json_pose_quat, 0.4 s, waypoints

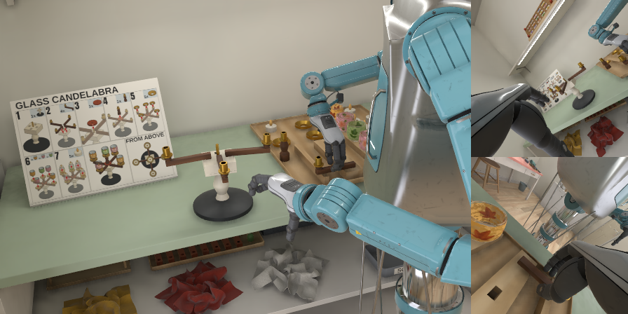R 225 -340 52, 0 0 -100, -45 89 0, 26, tips 15 26 124, 21 67 126, 4 67 125. L 325 114 173, 39 -37 -84, -62 57 -54, 96, tips 15 12 123, 21 -106 124, 4 -106 125. Base. Camera 171 1050 763, 21 -87 -44, -98 -19 -8
{"right": {"position": [0.225, -0.340, 0.052], "rotation": [0.002, 0.234, -0.972, 0.000], "gripper": 0.026, "thumb": [0.015, 0.026, 0.124], "index": [0.021, 0.067, 0.126], "middle": [0.004, 0.067, 0.125]}, "left": {"position": [0.325, 0.114, 0.173], "rotation": [0.111, -0.382, 0.880, -0.258], "gripper": 0.096, "thumb": [0.015, 0.012, 0.123], "index": [0.021, -0.106, 0.124], "middle": [0.004, -0.106, 0.125]}, "base": [0.000, 0.000, 0.000]}

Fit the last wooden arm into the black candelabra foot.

{"right": {"position": [0.225, -0.340, 0.042], "rotation": [0.002, 0.229, -0.973, 0.000], "gripper": 0.014, "thumb": [0.015, 0.032, 0.124], "index": [0.021, 0.058, 0.126], "middle": [0.004, 0.061, 0.125]}, "left": {"position": [0.326, 0.113, 0.173]}}
